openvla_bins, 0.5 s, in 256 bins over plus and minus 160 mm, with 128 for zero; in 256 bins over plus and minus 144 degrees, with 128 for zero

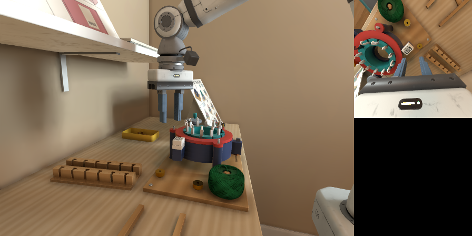R -17 -3 498, -2 98 22, -81 11 -58, 35. Base. Camera 1060, 3 -98 -22

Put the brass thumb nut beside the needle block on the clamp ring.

112 184 127 129 100 122 81 128 128 128
